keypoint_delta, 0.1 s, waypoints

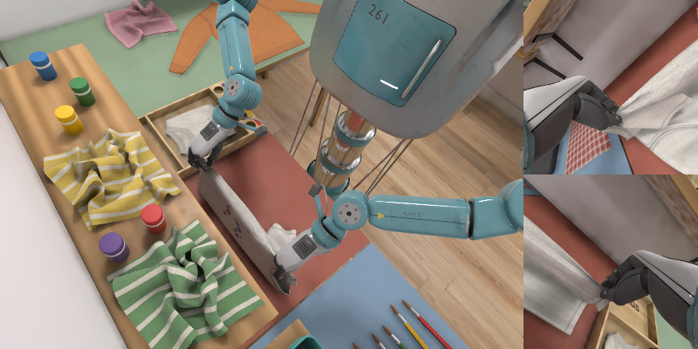R -67 721 454, -6 100 -5, -79 -8 -61, 0, tips 15 36 125, 22 50 125, 5 50 125. L 131 722 197, -6 100 -5, 79 7 61, 1, tips 16 -36 125, 22 -52 126, 4 -51 125. Base. Camera 866, 10 85 52, 99 -11 0

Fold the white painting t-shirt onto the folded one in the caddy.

R521513516491501494492499494t504530486i497480490m500491495 L521513516489500491496500496t503469486i496520490m500509495
